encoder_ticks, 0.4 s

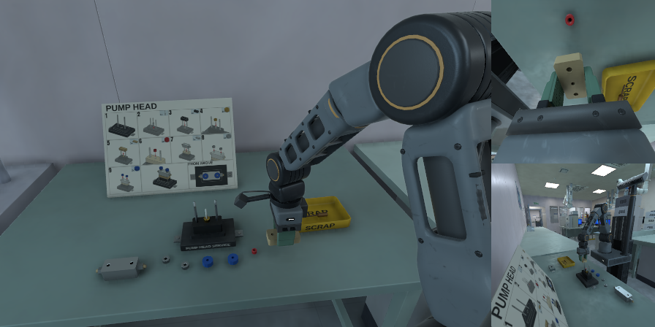R joints -23 20 120 0 40 109, 415 149 64, 1 0 -100, 100 5 1, 36. Torso joints 456. Base. Camera -86 253 544, 87 -3 -49, -5 -100 -2
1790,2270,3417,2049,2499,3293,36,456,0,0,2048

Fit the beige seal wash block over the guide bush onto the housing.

1717,2273,3266,2049,2649,3367,0,456,0,0,2048
